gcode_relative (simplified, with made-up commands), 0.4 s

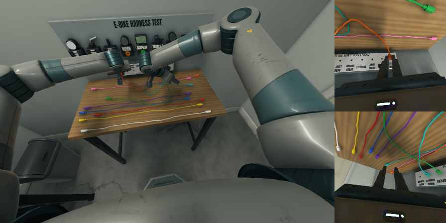R 684 -163 106, 35 -61 -71, 87 49 0, 28. L 815 178 109, 69 16 -71, -23 97 0, 12. Base. Camera 129 -12 557, 58 -10 -81, -17 -99 0

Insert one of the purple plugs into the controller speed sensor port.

T1 G91 G1 X-20.6 Y-36.7 Z-24.7 A0.0 B0.0 C-14.9 S28.4
T2 G91 G1 X18.1 Y-17.3 Z-14.3 A0.3 B0.1 C-8.8 S0.0
